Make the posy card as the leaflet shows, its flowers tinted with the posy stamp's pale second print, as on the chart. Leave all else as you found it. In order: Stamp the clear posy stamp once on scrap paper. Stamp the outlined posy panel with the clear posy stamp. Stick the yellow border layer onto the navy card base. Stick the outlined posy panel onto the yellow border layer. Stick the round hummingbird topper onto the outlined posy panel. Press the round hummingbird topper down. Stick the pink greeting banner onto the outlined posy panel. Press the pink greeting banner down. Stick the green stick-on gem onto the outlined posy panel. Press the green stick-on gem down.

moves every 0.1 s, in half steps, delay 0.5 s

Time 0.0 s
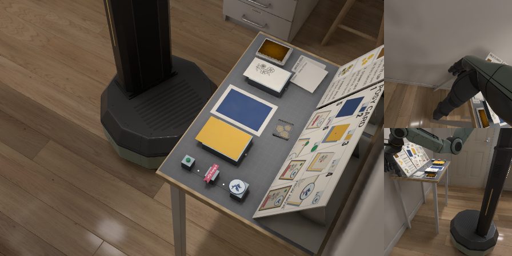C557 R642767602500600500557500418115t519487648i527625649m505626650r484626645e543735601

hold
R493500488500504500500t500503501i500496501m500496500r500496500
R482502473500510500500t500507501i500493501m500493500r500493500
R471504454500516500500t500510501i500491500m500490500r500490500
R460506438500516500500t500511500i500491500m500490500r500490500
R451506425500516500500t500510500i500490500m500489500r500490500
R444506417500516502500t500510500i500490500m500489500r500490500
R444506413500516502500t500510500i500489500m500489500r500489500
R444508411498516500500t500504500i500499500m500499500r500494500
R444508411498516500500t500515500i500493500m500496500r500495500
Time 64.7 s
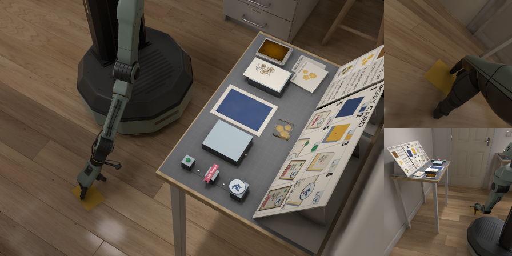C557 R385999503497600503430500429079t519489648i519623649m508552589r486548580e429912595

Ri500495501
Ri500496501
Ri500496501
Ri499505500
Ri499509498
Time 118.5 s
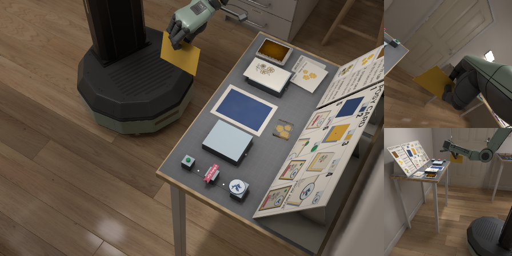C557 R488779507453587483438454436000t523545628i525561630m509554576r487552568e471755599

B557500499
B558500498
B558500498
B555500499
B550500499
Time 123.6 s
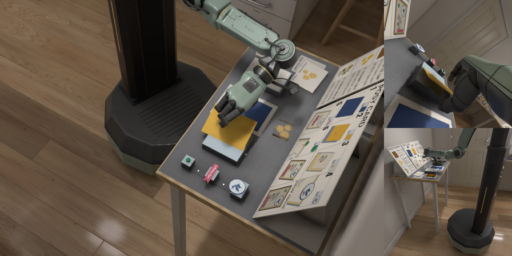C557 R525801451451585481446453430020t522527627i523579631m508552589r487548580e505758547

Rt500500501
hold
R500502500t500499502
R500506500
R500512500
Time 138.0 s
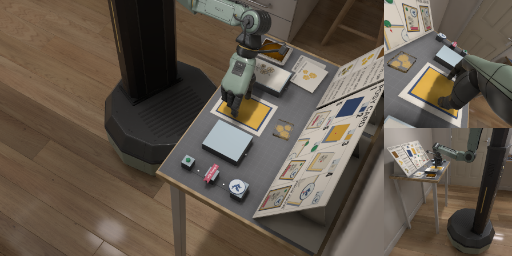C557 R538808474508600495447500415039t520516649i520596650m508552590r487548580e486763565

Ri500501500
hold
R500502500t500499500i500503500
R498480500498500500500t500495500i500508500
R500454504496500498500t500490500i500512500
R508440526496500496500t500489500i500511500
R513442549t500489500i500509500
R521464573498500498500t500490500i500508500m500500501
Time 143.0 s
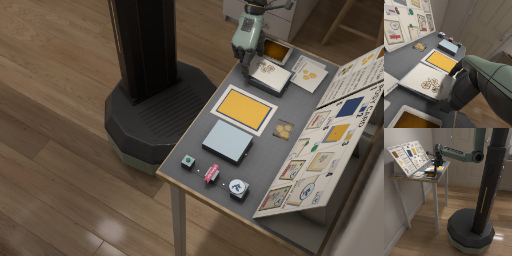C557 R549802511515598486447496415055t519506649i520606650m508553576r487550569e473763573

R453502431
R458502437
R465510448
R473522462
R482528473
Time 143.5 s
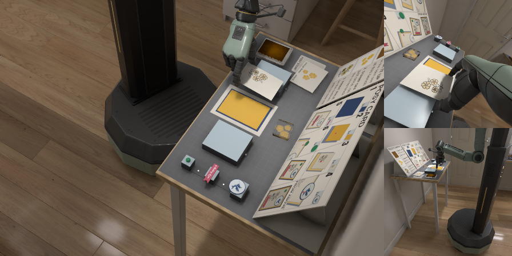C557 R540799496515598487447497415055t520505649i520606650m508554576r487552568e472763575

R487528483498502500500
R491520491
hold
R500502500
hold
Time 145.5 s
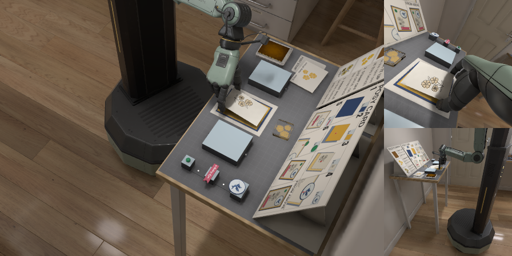C557 R529809480516598487447497415051t521508648i520603649m508554576r487552567e473763578

Rt501488500i501518498m500499510r500497508
Rt500483497i500513497m500499509r500499507
Ri500506498m500501506r500499507
hold
hold
hold
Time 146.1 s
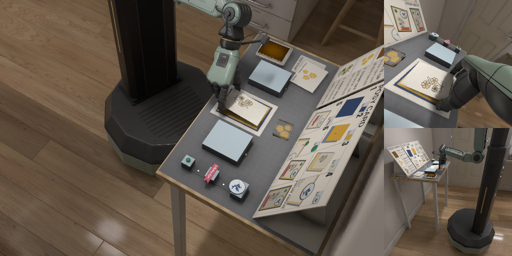C557 R529809480516598487447497415060t519504650i519612651m508553580r487551569e474763578

hold
R500488500t500506502i500493502
R500476500500498500500t500510502i500489502
R504480496500484502500t500512501i500488501
R505494490502470504500t500511500i500489500
R505500488502464504500t500509499i500490500
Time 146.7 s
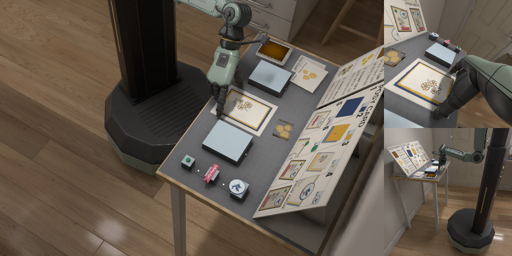C557 R529809480516598487447497415083t519487647i519625648m508553590r487548579e474763578

R507500488502462504500t500509500i500490498
R509500485502462504500t500508499i500490492
R511500481502462504500t500509494i501490487
R511500481500464504500t501511486i502491484
R511500479500464504500t502510484i501496492
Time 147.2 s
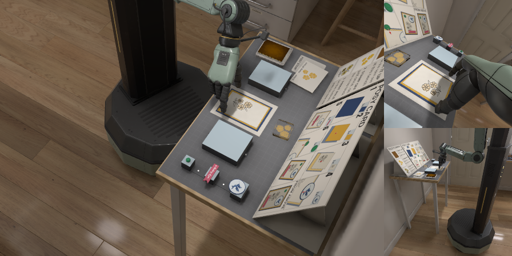C557 R530805480516598488454497411065t520498649i520612650m508553590r487548579e473763578

R513500479500462504500t501505489i501497494
R515500477500462504500t501504493
R515500477500464504500t500502499i500498499m500500499
R513504479500464504500t500500499i500500499m500499500
R511508483498464504500t499499501i500499499
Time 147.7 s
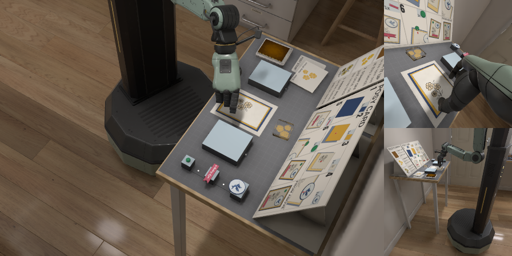C557 R533806475514599497492498400037t520516642i521592636m508553590r487548580e475763578

R507512488498462504500t500501500i501497499m500500499r500500499
R505514492498462504500t501501498i500499500m500501500r500500501
R504516496498464504500t501501499r500500501
R502516498498464504500t501501498i500502500m500500501
R500514500498462504500i500501500
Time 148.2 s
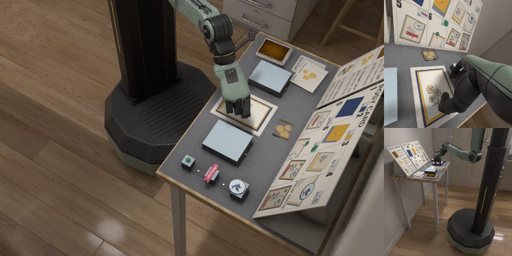C557 R536806470509600502528499404029t522523631i522589631m508553589r487548580e480764572

R500512500496462504500
R500510500496464504500
R500508500498466504500
R500508500498468502500
R500510500498482500500
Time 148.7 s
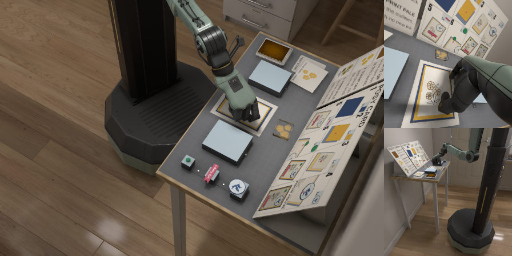C557 R538810467504600502560499420028t522524629i522588630m508553590r487548580e482764567

R500512502500494500500
R500510502
R500508500
hold
Ri500501501
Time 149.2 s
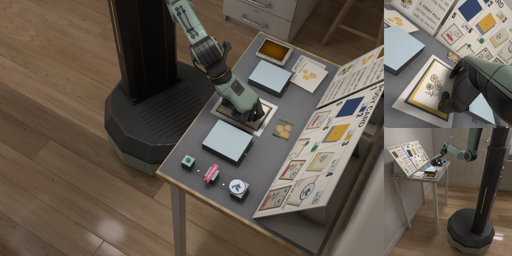C557 R538813467500600500583500445027t522524628i522588630m508553590r487548580e483763562

Ri499501502
Rt499500501
R500502502
R498482500
R498456498i500502502
R499434484i500501500
R496432466t500500499i500500499
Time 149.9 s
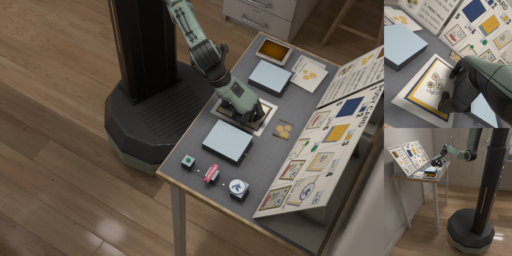C557 R538815467501600500585499447027t522524628i522588629m508553590r487548580e483763561

R492454436i500499499
R490482412
R490496402
R488500403
R488498405
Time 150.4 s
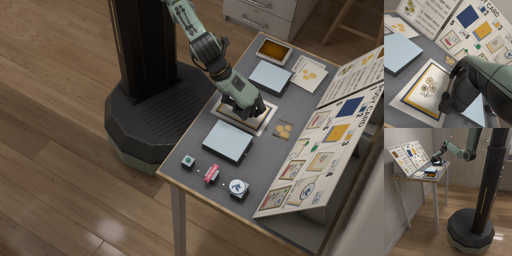C557 R537804465500600499585500447028t522524629i522589631m508553590r487548580e484763559

R488498405
R488498405
R488500405
R490502406
R490502412
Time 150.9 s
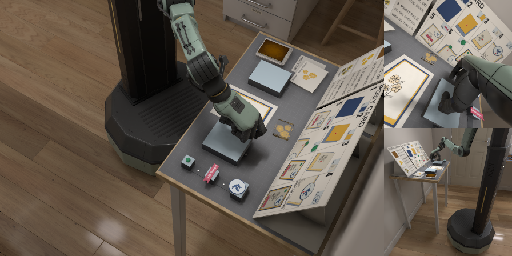C557 R535800444500600501585500447027t522524628i522588631m508553590r487548580e488758538

R489502425
R492502438
R495504454
R496504468
R499502484
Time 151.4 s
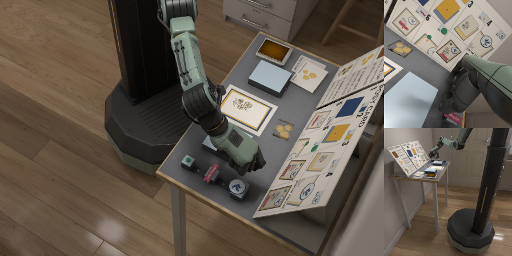C557 R532800415500600501585501447027t522524628i522588631m508553590r487548580e490746513

hold
hold
R500500500
R500502500
R502516502
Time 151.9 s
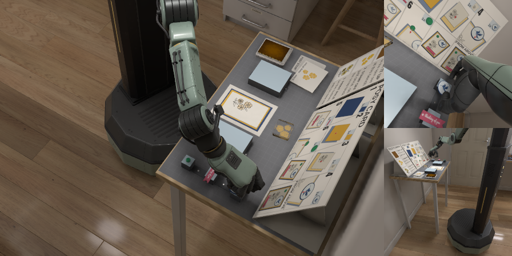C557 R530801401500600501585500447027t522524628i522588631m508553590r487548580e490733498

R502528504
R502528504
R500524500
R500514500
hold
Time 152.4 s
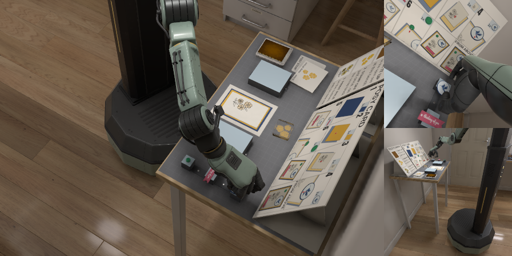C557 R530802401500600500585500447027t522524628i522588631m508553590r487548580e490732497

hold
Rt501503501i501496500
Rt501505501i501495500
Ri500499500
Rt500499499i500499499
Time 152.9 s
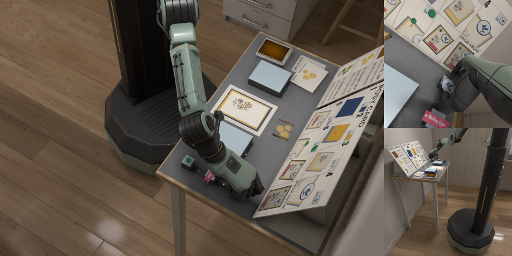C557 R530808402500600500585500447027t522524628i522588631m508553590r487548580e491731496

Rt500502499i500497499m500500498r500500498
Ri501495498m500499496r500500496
Rt500503499
Rm500500496r500500496
R500498500i500496499m500500496r500500497
R500494500m500500496r500500497
R500486502m500500496r500500497
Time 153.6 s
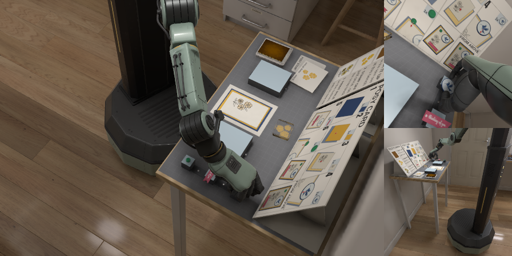C557 R530807402500600500585500447025t522526629i522588631m508553590r487548580e491732497

R500476506m500500496r500501497
R505474520
R513482543m500501498r500501498
R518494567
R523500579r500501498
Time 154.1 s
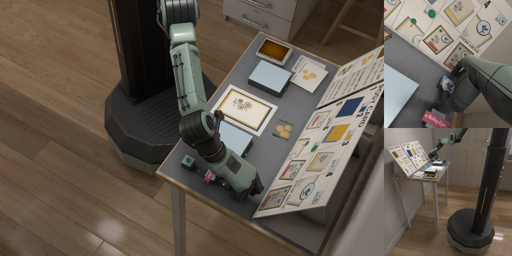C557 R530807402500600500585500447024t522526629i522586630m508552583r487549574e491732497

R526502587
R526502592
R526502596
R526502596
R528502596
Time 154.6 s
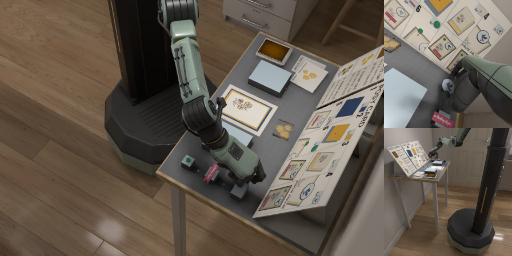C557 R532802410500600499585500447024t522526629i522586630m508553578r487550570e491742508

R528500594
R526502590
R521508583502498500500
R519516569
R513528547
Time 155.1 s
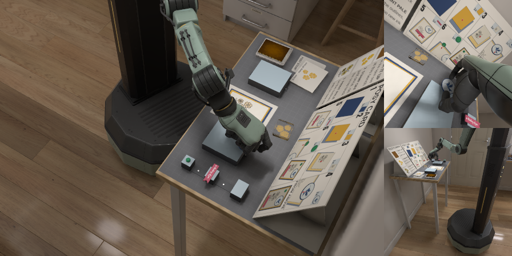C557 R539802436500600499585500447024t522526629i522586630m508553578r487551569e490755531

R510536531
R505534518
R503522510
R502508504
R500502502
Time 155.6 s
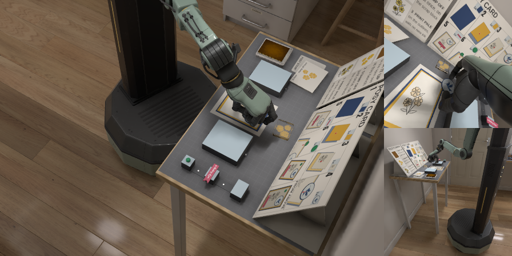C557 R545804459500600499585500447024t522526629i522586630m508553578r487551569e488761551

hold
hold
R500506502
R500512504
R500512506
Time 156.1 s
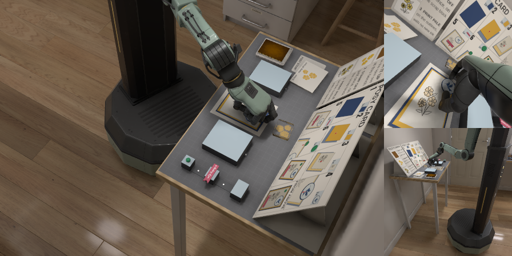C557 R547811464500600500585500448024t522526629i522586630m508553578r487551569e487762555

R500510504
R500510502
R500508500
hold
hold
hold
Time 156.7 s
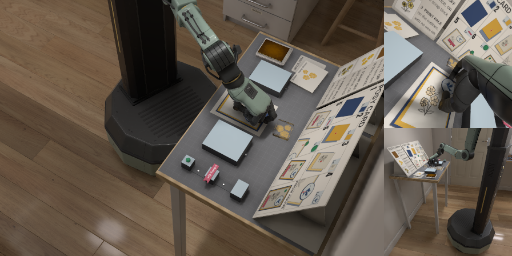C557 R547813465500600500585500448024t522526629i522586630m508553578r487551569e486762556

Rt500501500i500499500
Rt500499500i500501500
hold
Rt500498500i500502500
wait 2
R500494500
R496488502i500501500
R477488510m500499504r500499504
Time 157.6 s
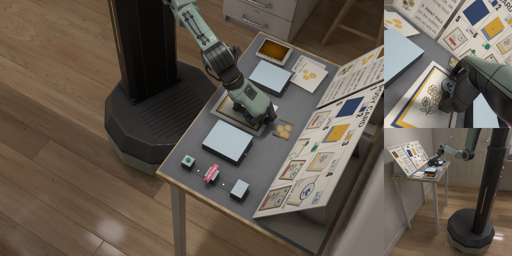C557 R547814465500600500585500448026t522525629i522587630m508553578r487551569e486763556

R457494515m500500507r500499506
R467504510500498500500m500499508r500499507
R488512505m500500507r500499506
R500514500r500499505
R502512498
R500508500
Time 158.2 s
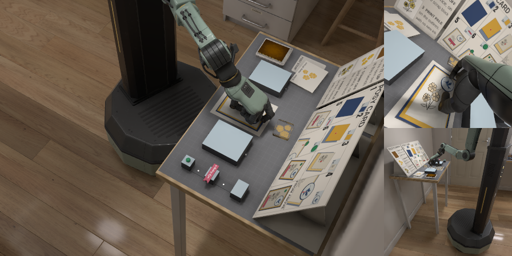C557 R543812466500600500585500448027t522524629i522589630m508552580r487550571e486763557

hold
Ri499501502
Ri499501502
R500502500t500502500i499500502m500500501
R500480500t500506500i500497502
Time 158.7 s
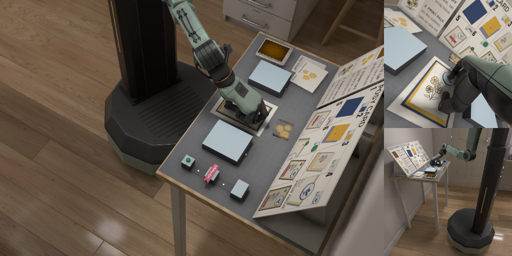C557 R540814467500600500586499448026t522524629i523587629m508552589r487548579e484763560

R498454498t500509500i501493501
R489434481t500510500i501490500
R479434459t500502500i500499499
R468460434t500499499i500498499m500500498r500500498
R456488415t500496500i500497500m500501500r500500501
R452498407500502500500t500501500m500500501r500500501
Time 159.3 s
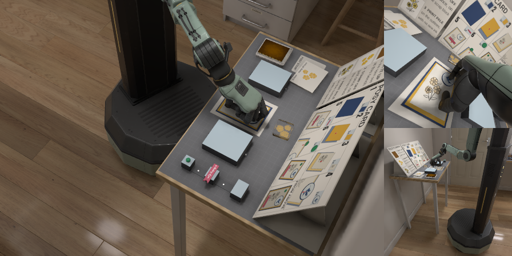C557 R540812467500600500586500448024t522526629i522587631m508552590r487548580e484763560

R452498407t500504500i500496500m500500501
R454498409
R454500411t500504500
R454500413t500499500i500499500
R456500415t500501499i500497499m500500498r500500498
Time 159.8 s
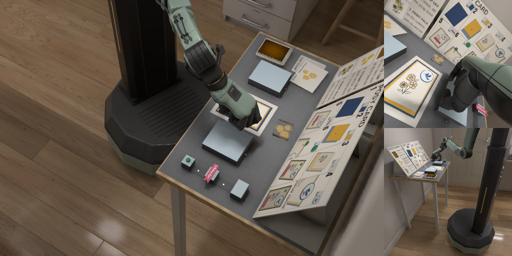C557 R532800451500600500586500448015t522531629i523578630m508553589r487548579e486761547

R461502426t500501500i500499500m499500500r500500499
R468504440t501500500i500499500m500500501
R477504455t500502499i500498499m500500498r500500498
R484502469t500501500i500501500m500500501r500500501
R493502484m500500501
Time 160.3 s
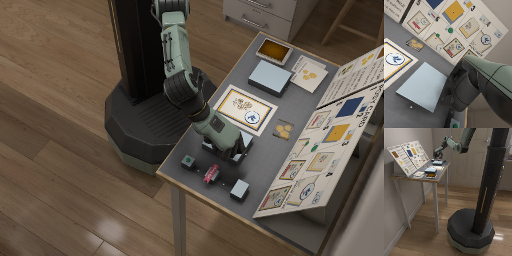C557 R519800426500600500585500448009t522536629i524575630m508552590r487548580e485753525

R498500496500502500500
hold
hold
R500516500
R500532498
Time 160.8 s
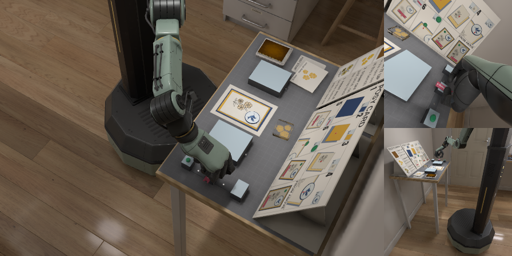C557 R513801413500600500585500448006t522537628i524574630m508552588r487548578e482744510

R500532498
R500524500
R500512502
hold
hold
